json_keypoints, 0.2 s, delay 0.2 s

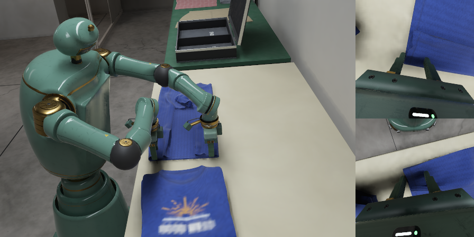R 383 -52 27, 0 8 -100, -16 98 8, 48. L 603 -22 28, -1 9 -100, -15 98 9, 49. Base. Camera 752 -1191 864, -19 84 -50, 98 17 -9
{"right": {"points": [383.9, -61.9, 146.9, 388.8, -85.9, 24.6, 378.0, -18.7, 30.0]}, "left": {"points": [605.0, -33.3, 147.3, 597.9, 11.5, 30.9, 608.5, -56.4, 24.6]}, "base": [0.0, 0.0, 0.000]}

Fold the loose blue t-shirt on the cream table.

{"right": {"points": [383.7, -62.2, 132.8, 388.7, -86.1, 10.5, 377.9, -19.0, 16.0]}, "left": {"points": [604.5, -33.1, 133.3, 597.6, 11.7, 16.9, 608.3, -56.2, 10.6]}, "base": [-0.1, -0.2, 0.000]}
